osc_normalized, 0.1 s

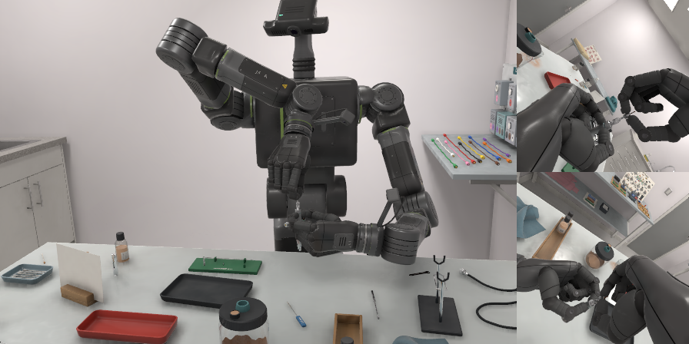R 439 -43 205, 7 -4 -100, 95 -30 8, 0, tips 17 37 107, 19 55 108, 6 43 74, -10 40 66, -21 39 60. L 434 -48 173, -67 -72 18, -73 68 0, 0, tips 18 -35 106, 19 -55 108, 7 -45 63, -10 -43 56, -22 -42 51. Base. Camera 1378 -68 502, -97 -5 -24, -4 100 -4

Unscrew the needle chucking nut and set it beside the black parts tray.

[0.004, 0.002, 0.001, -0.004, 0.010, 0.195, 1.00, 0.000, 0.000, 0.000, 0.000, 0.000, 0.000, 0.000, 0.000, 0.000, 0.000, 0.000, 0.000, 0.000, 0.000, 0.000, 0.000, 0.000, 0.000, 0.000, 0.000, 0.000, 1.00, 0.000, 0.000, 0.000, 0.000, 0.000, 0.000, 0.000, 0.000, 0.000, 0.000, 0.000, 0.000, 0.000, 0.000, 0.000, 0.000, 0.000, 0.000]
